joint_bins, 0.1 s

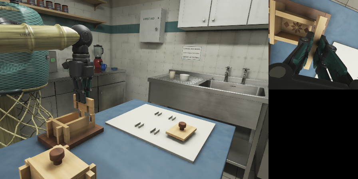R joints 127 99 56 131 -93 -95 80, 462 -509 148, 1 0 -100, 73 68 1, 12. Torso joints 737. Base. Camera 524 -1144 349, 22 94 -25, 98 -21 4

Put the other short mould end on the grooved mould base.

128 128 128 128 128 128 128 0 128 128 128 128
